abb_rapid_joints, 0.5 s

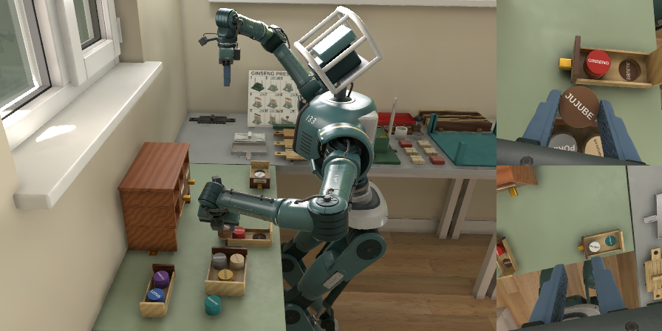R joints 138 31 -99 85 -50 108 -122, 399 -139 430, 1 0 -100, 0 -100 0, 27. L joints 98 78 -105 109 122 -71 -75, 380 279 118, -8 -55 -83, -99 15 0, 40. Torso joints 351. Base. Camera 291 1267 851, 2 -88 -47, -100 -3 1
T_ROB_R: MoveAbsJ [138.4,30.6,-99.4,85.4,-49.5,108.2,-122.0], vmax, fine, tool0;
T_ROB_R: g_MoveTo 27.5;
T_ROB_L: MoveAbsJ [97.9,78.3,-105.4,109.5,121.7,-71.1,-75.5], vmax, fine, tool0;
T_ROB_L: g_MoveTo 40.2;
Set_torso [350.8];
Set_base [0.0,0.0,0.0];

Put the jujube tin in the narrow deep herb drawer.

T_ROB_L: MoveAbsJ [94.6,71.4,-104.2,122.5,119.9,-77.2,-86.7], vmax, fine, tool0;
T_ROB_L: g_MoveTo 31.4;
